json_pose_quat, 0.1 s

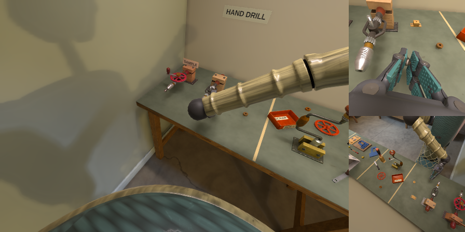R 715 105 859, 82 -17 -55, -31 -94 -17, 11. Base. Camera 121 37 1389, 60 32 -73, 47 -88 0
{"arm": {"position": [0.715, 0.105, 0.859], "rotation": [0.002, 0.863, -0.180, 0.473], "gripper": 0.011}, "base": [0.000, 0.000, 0.000]}

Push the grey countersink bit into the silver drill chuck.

{"arm": {"position": [0.683, 0.127, 0.858], "rotation": [0.009, 0.832, -0.144, 0.535], "gripper": 0.000}}
